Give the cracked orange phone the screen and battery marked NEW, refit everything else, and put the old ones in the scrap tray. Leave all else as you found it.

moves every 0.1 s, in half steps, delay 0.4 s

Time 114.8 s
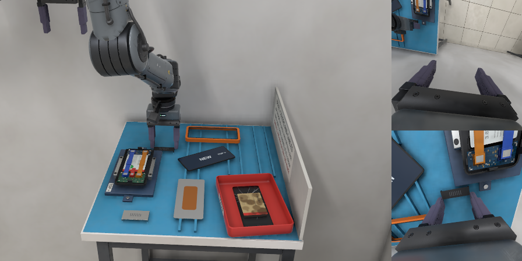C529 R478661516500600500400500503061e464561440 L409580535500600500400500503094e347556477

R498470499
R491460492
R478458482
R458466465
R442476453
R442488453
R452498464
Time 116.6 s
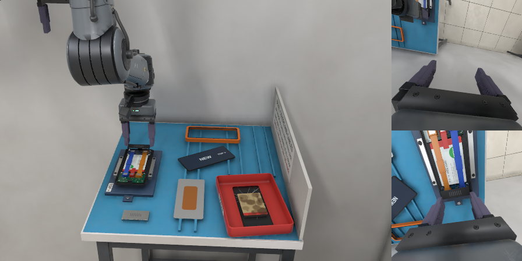C529 R461651502500600500400500504061e459558421 L409580535500600500400500504094e347556477

R501516498
R501518498
R500518500
R500508500
R500500500
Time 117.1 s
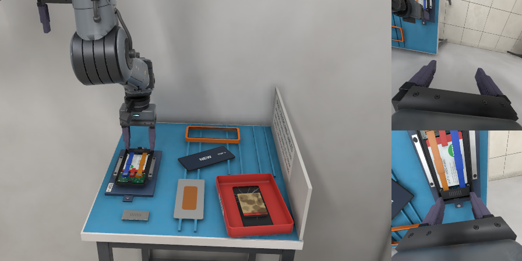C529 R461655503500600500400500504061e460558423 L409580535500600500400500504094e347556477

R501496498
hold
hold
hold
R500498500
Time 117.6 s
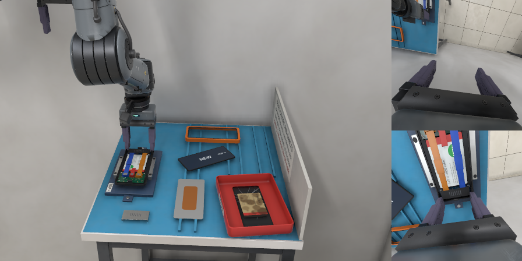C529 R461655503500600501400500503061e460558423 L409580535500600500400500503094e347556477

R500500500500500500510
hold
hold
hold
hold
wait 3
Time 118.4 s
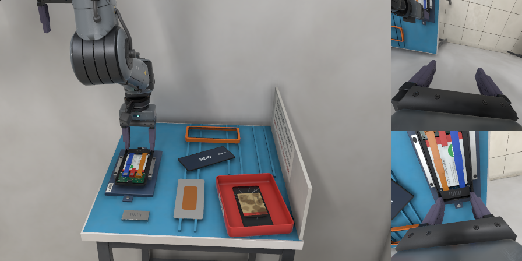C529 R461655503500600500400500504062e460558423 L409580535500600500400500504094e347556477

R500488500
R499476497
R501476487
R502484473
R503492445
R505494423
R508498409
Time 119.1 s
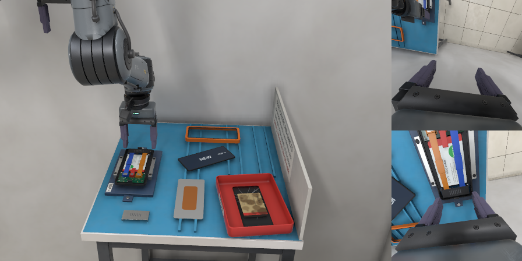C529 R461651502500600501400500504071e459557420 L409580535500600500400500504094e347556477

R508502409
R508504409
R507504408
R507506408
R507510408
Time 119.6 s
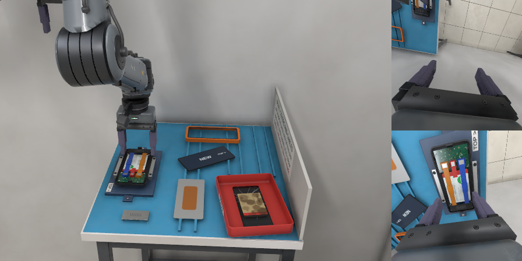C529 R463650483500600500400500504071e459549403 L409580535500600500400500504094e347556477

R508514409
R507516411
R506518421
R506520436
R504518458
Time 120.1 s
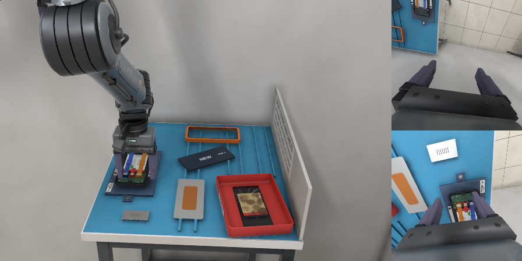C529 R465651458500600501400500504071e461537388 L409580535500600500400500504094e347556477

R501514475
R499508490
R499506497
hold
hold
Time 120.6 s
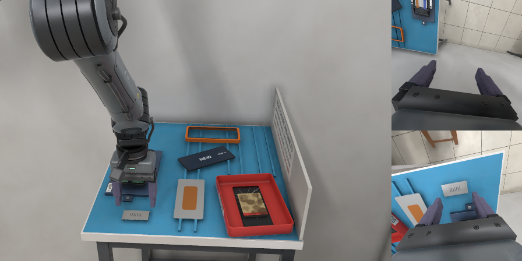C529 R467656440500600501400500504071e462532383 L409580535500600500400500503094e347556477

hold
R500510500
R500520500498500499500
R500518500
R502510501
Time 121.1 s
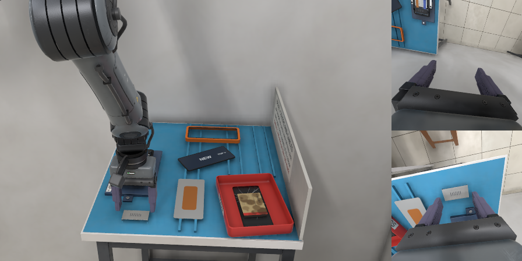C529 R467657439500600501400500504071e462532383 L409580535500600500400500504094e347556477

R503506499
hold
hold
R500498500500500500482
hold
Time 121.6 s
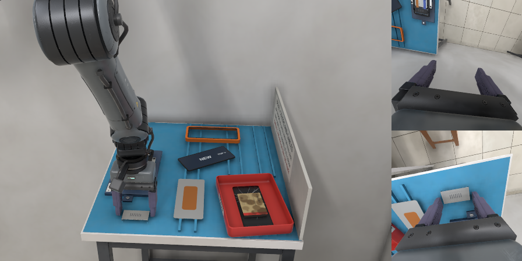C529 R467661439500600500400500504071e462534385 L409580535500600500400500504094e347556477

R500500500
hold
hold
hold
hold
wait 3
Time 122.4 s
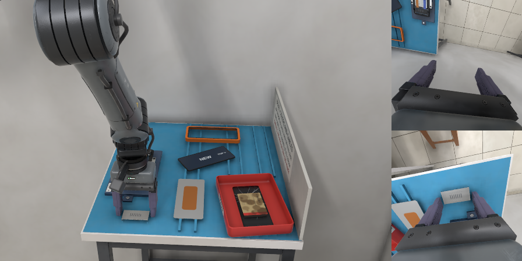C529 R467661439500600500400500504071e462534385 L409580535500600500400500504094e347556477

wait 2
R500488500
R499474502
R498470511
R495472527
R488474554
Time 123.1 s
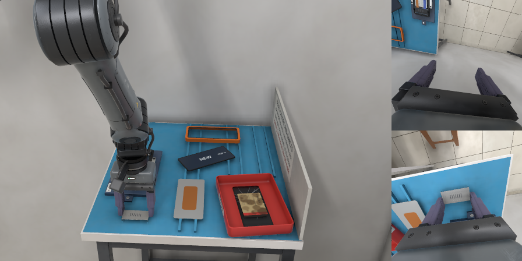C529 R467660440500600500400500504061e462534384 L409580535500600500400500504094e347556477

R484476577
R482482587
R482486587
R484492577
R487498560
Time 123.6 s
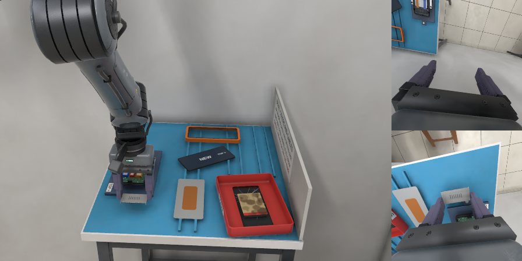C529 R464652451500600500400500504061e461535385 L409580535500600500400500504094e347556477

R491502539
R494502525
R497502512
hold
hold
